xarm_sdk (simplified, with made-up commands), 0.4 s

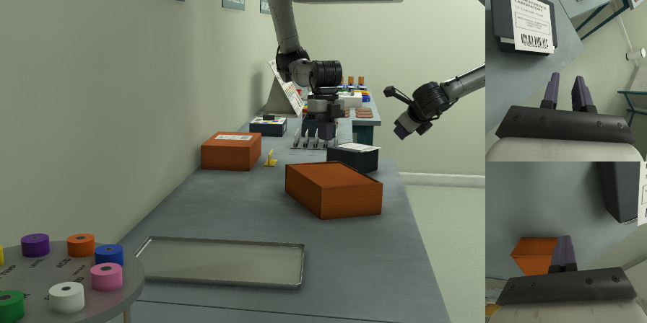R 178 -5 132, 3 3 -100, -77 64 0, 0. L 56 193 142, -66 -44 -61, -74 54 41, 24. Base. Camera 1733 415 432, -89 -39 -23, -40 92 0
right.set_servo_cartesian([178.3, -5.0, 132.0, -180.0, 2.6, -129.6])
right.set_gripper_position(0)
left.set_servo_cartesian([55.5, 193.1, 141.9, 145.9, -43.0, -101.2])
left.set_gripper_position(220)
base.move(0.0, 0.0, 0.0)

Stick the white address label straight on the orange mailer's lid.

right.set_gripper_position(3)
left.set_servo_cartesian([58.6, 186.7, 139.9, 128.6, -39.7, -78.2])
base.move(0.1, 0.1, 0.0)
